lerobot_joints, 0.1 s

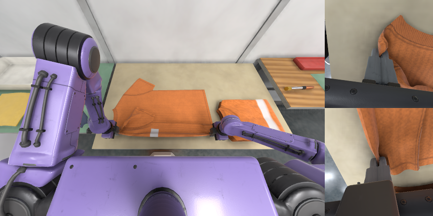R joints 124 92 14 137 -106 -73 -15, 285 -314 823, 5 0 -100, 100 0 5, 4. L joints 123 -12 -12 137 -54 26 -47, 294 291 823, 4 0 -100, 100 0 4, 4. Torso joints 804. Base. Head 0 62. Camera 114 0 1501, 47 0 -88, 0 -100 0
{"right_j1.pos": 123.6, "right_j2.pos": 92.2, "right_j3.pos": 14.3, "right_j4.pos": 137.0, "right_j5.pos": -106.4, "right_j6.pos": -73.0, "right_j7.pos": -14.8, "right_grip.pos": 4, "left_j1.pos": 122.8, "left_j2.pos": -11.6, "left_j3.pos": -12.2, "left_j4.pos": 136.5, "left_j5.pos": -54.5, "left_j6.pos": 26.0, "left_j7.pos": -47.1, "left_grip.pos": 4, "t1.pos": 804.4, "forward.pos": 0.0, "left.pos": 0.0, "turn_left.pos": 0.0, "pan.pos": 0.0, "tilt.pos": 62.0}

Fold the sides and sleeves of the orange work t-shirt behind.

{"right_j1.pos": 121.2, "right_j2.pos": 100.0, "right_j3.pos": 15.9, "right_j4.pos": 139.1, "right_j5.pos": -108.1, "right_j6.pos": -78.2, "right_j7.pos": -16.8, "right_grip.pos": 0, "left_j1.pos": 121.8, "left_j2.pos": -12.2, "left_j3.pos": -12.2, "left_j4.pos": 139.0, "left_j5.pos": -50.0, "left_j6.pos": 28.9, "left_j7.pos": -53.0, "left_grip.pos": 0, "t1.pos": 804.4, "forward.pos": -0.1, "left.pos": 0.0, "turn_left.pos": 0.0, "pan.pos": 0.0, "tilt.pos": 62.0}
